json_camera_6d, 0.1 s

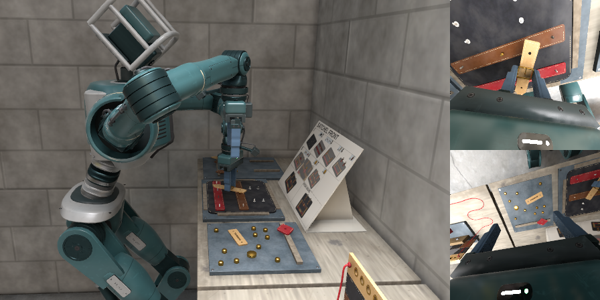R 20 -9 979, -2 96 27, -7 -27 96, 110. L 18 126 1342, -2 96 27, -45 24 -86, 31. Base. Camera 539, 2 -96 -27
{"right": {"position": [0.020, -0.009, 0.979], "rotation": [-0.998, 0.004, -0.070, -0.068, -0.269, 0.961], "gripper": 0.110}, "left": {"position": [0.018, 0.126, 1.342], "rotation": [0.892, 0.144, -0.428, -0.451, 0.235, -0.861], "gripper": 0.031}, "base": [0.000, 0.000, 0.000]}

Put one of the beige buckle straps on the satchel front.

{"right": {"position": [0.020, -0.009, 0.979], "rotation": [-0.998, 0.004, -0.070, -0.068, -0.270, 0.960], "gripper": 0.110}, "left": {"position": [0.020, 0.139, 1.301], "rotation": [0.991, 0.052, -0.126, -0.135, 0.265, -0.955], "gripper": 0.021}, "base": [0.000, 0.000, 0.000]}
